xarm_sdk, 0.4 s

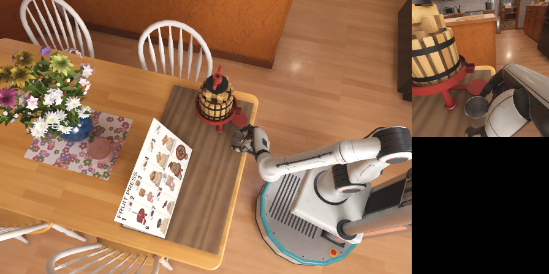R 550 23 825, 65 -2 -76, -1 -100 1, 48, tips 21 19 177, 21 114 178, 9 62 105, -14 57 94, -30 56 85. Base. Camera 429 574 2086, 19 -35 -92, -88 -47 0
arm.set_servo_cartesian([549.7, 22.9, 824.9, 179.1, -40.2, -0.1])
arm.set_gripper_position(299)
arm.move_thumb(20.8, 18.6, 176.7)
arm.move_index(21.4, 114.1, 178.0)
arm.move_middle(8.8, 61.8, 105.5)
arm.move_ring(-13.8, 57.1, 93.8)
arm.move_little(-29.6, 55.5, 84.9)
base.move(0.0, 0.0, 0.0)

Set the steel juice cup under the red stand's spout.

arm.set_servo_cartesian([549.2, 22.5, 824.2, 179.1, -40.1, -0.1])
arm.set_gripper_position(197)
arm.move_thumb(20.9, 31.1, 176.7)
arm.move_index(21.4, 101.6, 178.0)
arm.move_middle(8.8, 61.6, 106.0)
arm.move_ring(-13.9, 57.1, 94.1)
arm.move_little(-29.2, 55.6, 84.0)
base.move(-0.1, 0.0, 0.0)
